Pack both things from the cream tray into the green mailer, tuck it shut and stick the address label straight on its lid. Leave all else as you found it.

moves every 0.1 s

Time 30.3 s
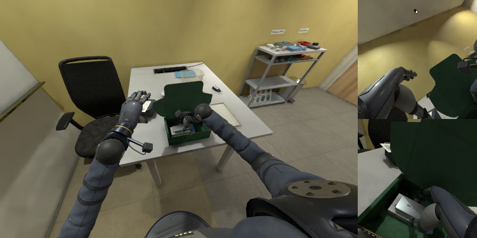C545 R506635364479597491475503597038t515522624i523575625m507575625r489543556l478542551e584615300 L466584346516553583490585448096t515512623i521394624m504394625r487393622l472396602e421630241

R500503500t501516497i499492499m500493498
Rt500505499i500497500m500498500
Rt500499500i500501500m500501500
Rt500498500i500502500m500503500
Rt500497500i500504500m500504500
Rt500497500i500505500m500505501
Rt500493500m500508501r500498504l501499504
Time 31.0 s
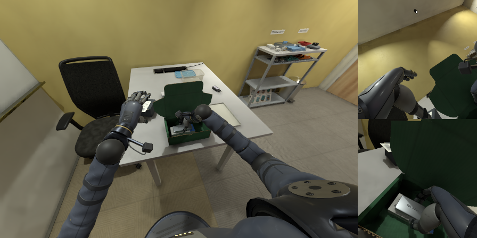C545 R506635364479597492475503597045t515518624i523579625m507577624r489543556l478542551e584615300 L466584346516553583490585448096t515512623i521394624m504394625r487393622l472396602e421630241

Ri500502500m500509501r500499503l500499503
Rt500496500m499509501r500498507l501498506
Rm499502501r500500504l500499503
Rm500497500r500500504l500500503
Rm500495500r500500502l500500502
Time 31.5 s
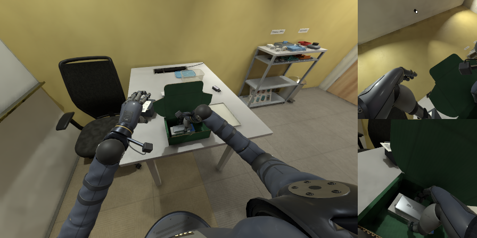C545 R506635364479597491475503597055t515512624i524581625m506585625r490542563l478540557e584615300 L466584346516553583490585448096t515512623i521394624m504394625r487393622l472396602e421630241

Rr500500502
hold
Rr500499501l501500501
R500499500r500499501 L501500500
R500494499 L504499504
R502487499r500499501 L509499508501501500500e500497510
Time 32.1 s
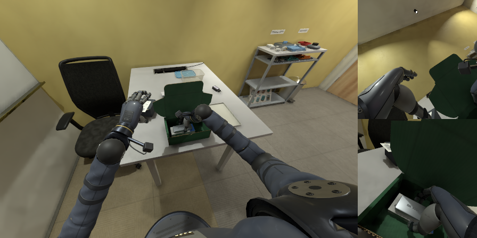C545 R506634364479597491475503597054t515512624i524581625m506581625r490541565l479539559e584615300 L467584347516553583490585448096t515512623i521394624m504394625r487393622l472396602e422630242

R509477499 L516498514502501500500e497492517
R516469498t500496500i500504500m500504500 L521497520502501499500e500490523
R523467497499501503500t500488500i500513500m500513500 L525496523503502499500e511492524
R526469497498502507500t500480500i500521500m500521500 L527496524503503499500
R525475496497504511500t500480499i500520499m500521500 L528496525503502499500
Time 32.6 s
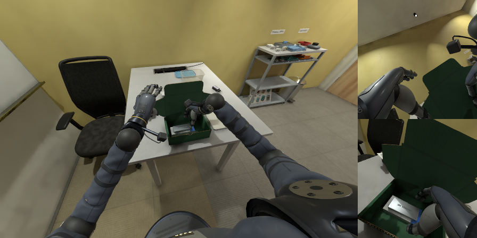C545 R515618363474596491476503597077t515501625i524594626m506593626r490540566l479540559e591609301 L478582358520549585489587452096t515512623i521394624m504394625r487393622l472396602e425626253

R522480496496505514500t500486498 L527496525503502499500
R521483496496505516500 L527496524503502499500
R520483496496506517500 L526496524503502499500e519490520
R520484496496506518500 L525498523503502500500e511486521
R520484496496506518500 L523501522502502500500e508486519
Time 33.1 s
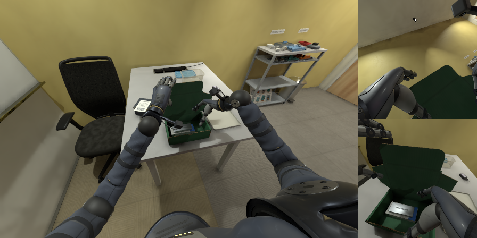C545 R524609361448585488485504599096t515488623i524605624m506606625r490540566l479540559e601610291 L492580371523545586489589457096t515512623i521394624m504394625r487393622l472396602e436621265

R520484496496506517500 L518507516502501499500e508492512
R520485496496505517500 L512513509e505499503
R519488497496505517500 L506516501e501503497
R518491500496506517500 L503516494e496505493
R517495503496506517500 L501514490e493505492
